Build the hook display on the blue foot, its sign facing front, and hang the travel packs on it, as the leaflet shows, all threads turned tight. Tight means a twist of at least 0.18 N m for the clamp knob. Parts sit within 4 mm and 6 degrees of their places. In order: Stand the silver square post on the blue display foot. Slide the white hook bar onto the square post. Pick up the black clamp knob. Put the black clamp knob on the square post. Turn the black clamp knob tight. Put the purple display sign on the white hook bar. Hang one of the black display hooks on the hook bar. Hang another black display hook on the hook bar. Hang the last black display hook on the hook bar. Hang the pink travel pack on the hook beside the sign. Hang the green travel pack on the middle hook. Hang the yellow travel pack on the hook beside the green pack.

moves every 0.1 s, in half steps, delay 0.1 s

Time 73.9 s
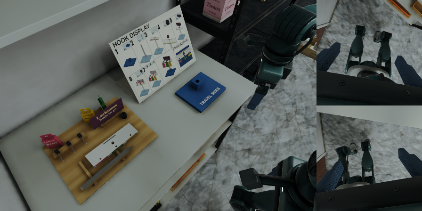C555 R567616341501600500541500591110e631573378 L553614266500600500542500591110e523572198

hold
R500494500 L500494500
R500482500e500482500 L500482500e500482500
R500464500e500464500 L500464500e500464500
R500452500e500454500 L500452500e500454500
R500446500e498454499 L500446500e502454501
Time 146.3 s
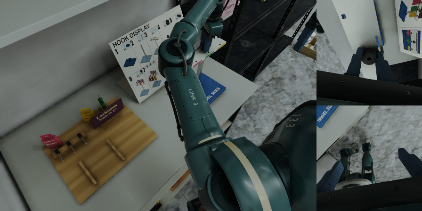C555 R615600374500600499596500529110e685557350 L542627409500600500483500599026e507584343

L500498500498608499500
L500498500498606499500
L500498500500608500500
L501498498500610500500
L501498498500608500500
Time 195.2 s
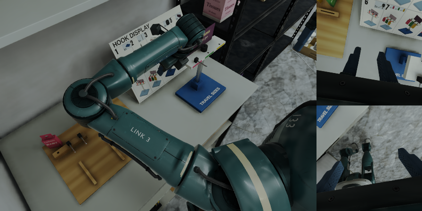C555 R615600374500600499596500529110e685557350 L498624374472591530572499570034e460582305

L401534459495500496500
L405540460495500496500
L403544459495498496500
L405544460495498496500
L404546462495500496500
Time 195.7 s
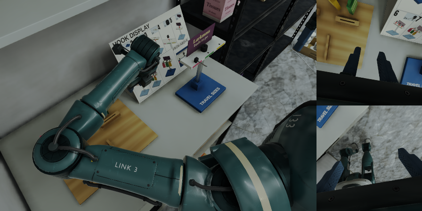C555 R615600374500600499596500529110e685557350 L472633363476593526572499570034e452590283

L404546462
L405546460497500497500
L405546460495500496500
L405546460495500496500
L406544462495500496500
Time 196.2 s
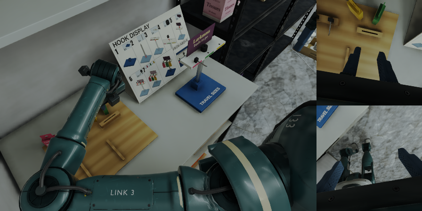C555 R615600374500600499596500529110e685557350 L447645353479595523572499570034e450595266

L406544462
L408546460497498497500
L411552463497498497500
L428562470497500497500
L450570478497500497500
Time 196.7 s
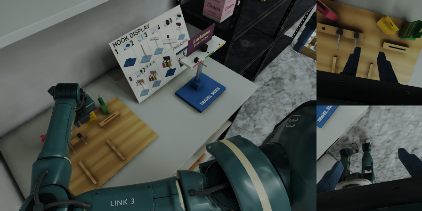C555 R615600374500600499596500529110e685557350 L423657343482596520571499570034e451597259

L471562488
L487548494e498500511
L498526499
L500510500
hold
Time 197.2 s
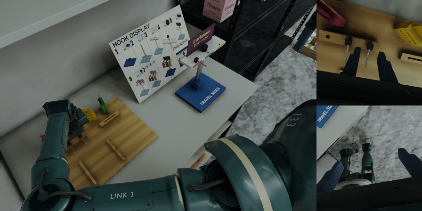C555 R615599374500600499596500529110e685556350 L416671340483597519571499570034e451598262

hold
L497518503
L496536507
L495546509
L495540506
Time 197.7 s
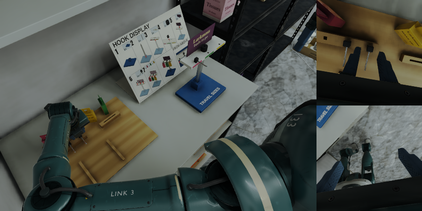C555 R615600374500600499596500529110e685557350 L415675340483597519571499570034e450599264

L497524503
hold
hold
hold
L498500499500500500466
hold
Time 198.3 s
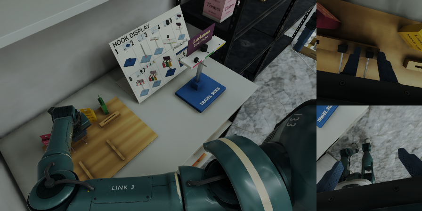C555 R615600374500600499596500529110e685557350 L414681341483597519571499570034e450600266

hold
hold
L500500500
hold
L500488500
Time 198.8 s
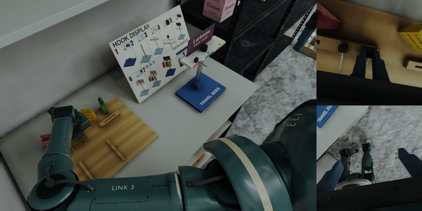C555 R615600374500600499596500529110e685557350 L414681341483597519571499570013e450600266

L499470502
L503448503
L509432502
L523422504
L543420508
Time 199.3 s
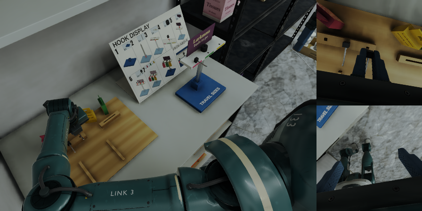C555 R615600374500600499596500529110e685557350 L415669342483597519571499570013e450598264

L564424515
L577428521
L585434523
L591442529
L594452531
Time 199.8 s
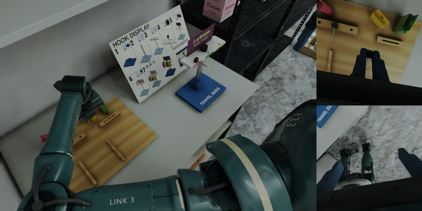C555 R615600374500600499596500529110e685557350 L434650346483597519571499570013e451596261

Re498500499 L598460534e497486537
L598464534e499484544
L602466535e501482554
L603470536
L602470538
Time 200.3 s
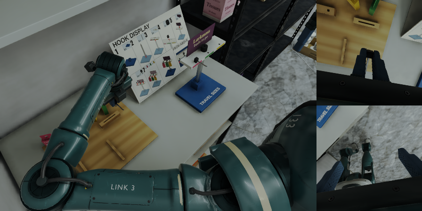C555 R615600374500600499596500529110e685557350 L460640355483597519571499570013e450593270

L601472537
L601472537
L603470536
L602470535e527470582
L600468534
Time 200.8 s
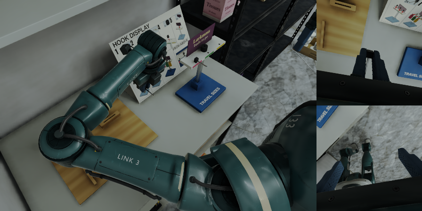C555 R615600374500600499596500529110e685557350 L486632364483597518571499570013e453588290

L600464531
L600460528
L601456524
L599452520
L598450515e560460562
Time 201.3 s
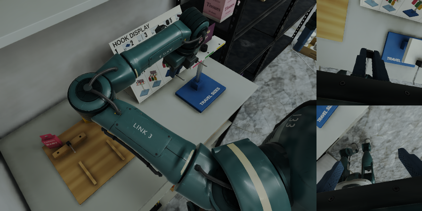C555 R615600374500600499596500529110e685557350 L512622372483597518571499570013e464580311

L596444511e564454555
L593442506
L592438503e569444536
L591436505e574434527
L590440515e581444528
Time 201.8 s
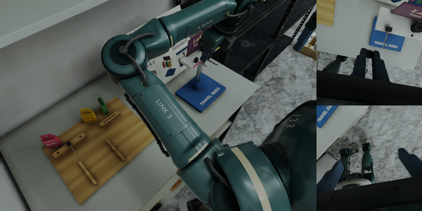C555 R615600374500600499596500529110e685557350 L537607374483597518571499570013e481568325

L583454532e585464533
L574474556
L561494579
L541516593
L523532602
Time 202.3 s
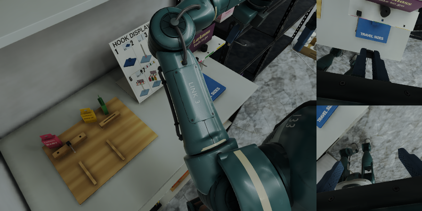C555 R615600374500600499596500529110e685557350 L556599387484597517571500570013e503560334

L511542604502502501500
L503546603
L503550595
L500558582
L499560560
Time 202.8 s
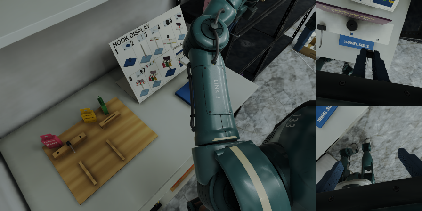C555 R615600374500600499596500529110e685557350 L559610412484597517572500570013e523569342

L497554531
L497538513
L496518505
hold
hold
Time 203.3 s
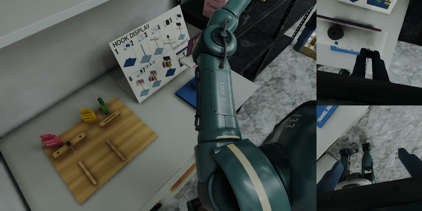C555 R615600374500600499596500529110e685557350 L559620418483597518572500570013e530577345

L500500500
L501502498
L503506497
L504510495498500499500
L503510497
L501508498
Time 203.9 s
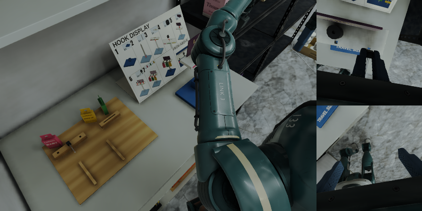C555 R615600374500600499596500529110e685557350 L560622418484597517572500570013e529577345

L499508502
L497508503
L496510505
L496510502
L498512499
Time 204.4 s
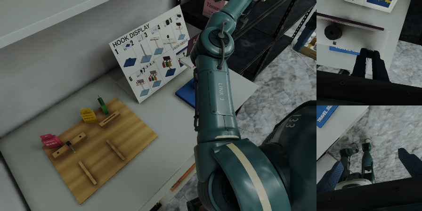C555 R615599374500600499596500529110e685557350 L559623418484597517572499570013e529578345

L500500500
hold
L499500502
hold
hold
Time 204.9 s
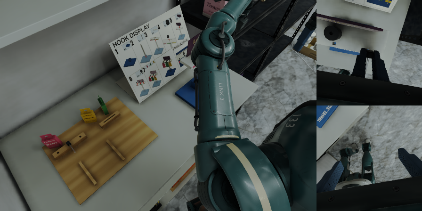C555 R615600374500600499596500529110e685557350 L559623418484597517572500570013e529578345

hold
hold
hold
hold
hold
hold
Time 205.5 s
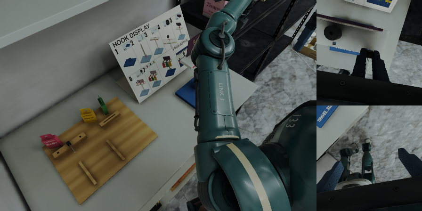C555 R615600374500600499596500529110e685557350 L559623418484597517572500570013e529578345

L500496500
L500492500
hold
L498498499
L498504499
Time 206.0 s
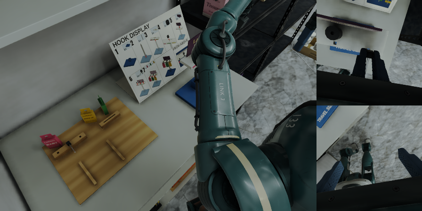C555 R615600374500600499596500529110e685557350 L559622418484597517572500570013e529578345

L499506502
L500506500
L500506500
L500506500
L500506500
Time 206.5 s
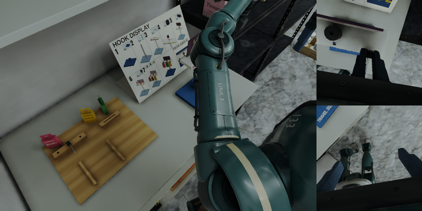C555 R615600374500600499596500529110e685557350 L559624418484597517572500570013e529578345

L500506500
L500508500
L500512500
L500512500
L500512500
